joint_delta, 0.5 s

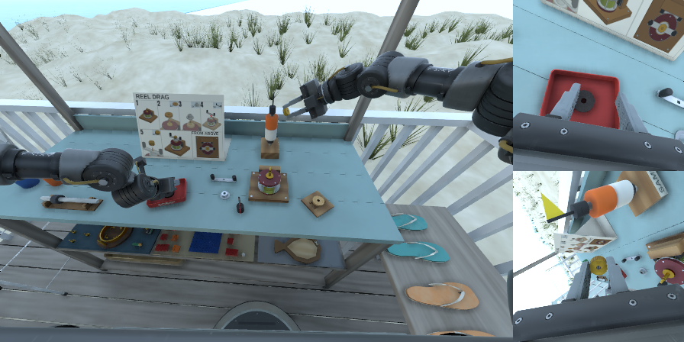R joints 110 29 -118 73 -17 33 -167, 724 -107 282, 31 75 -58, -35 -47 -81, 26. L joints 100 52 -123 126 -52 -54 -17, 550 348 70, 71 11 -70, 16 -99 1, 58. Torso joints 718. Base. Camera 130 2 576, 70 1 -72, 2 -100 0

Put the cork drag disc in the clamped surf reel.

R500500500501500500500488 L570329512573383514690503 B500500500
